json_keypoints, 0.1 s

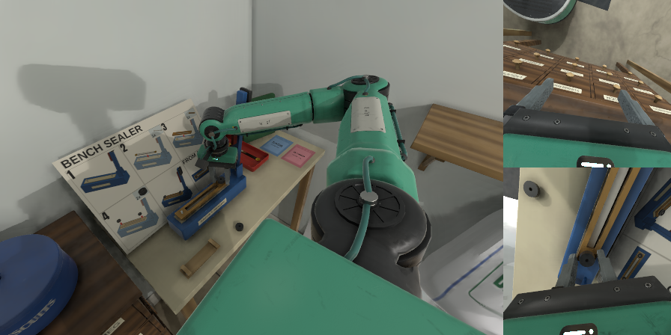R 483 -453 86, 0 0 -100, 90 44 -1, 34. L 396 420 149, 0 0 -100, 0 100 0, 110. Base. Head -56 43. Camera 109 -69 629, 40 -61 -68, -83 -56 1
{"right": {"points": [483.3, -452.7, 206.2, 458.6, -464.6, 86.3, 506.8, -441.2, 86.0]}, "left": {"points": [396.4, 419.9, 268.5, 396.0, 484.9, 148.5, 395.9, 354.9, 148.6]}, "base": [0.0, 0.0, 0.000], "head": [-0.979, 0.744]}

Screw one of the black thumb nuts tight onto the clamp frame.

{"right": {"points": [483.6, -452.5, 206.1, 464.0, -471.9, 86.3, 501.0, -433.1, 85.9]}, "left": {"points": [396.6, 420.0, 268.5, 396.0, 484.8, 148.4, 396.0, 354.8, 148.6]}, "head": [-0.977, 0.745]}
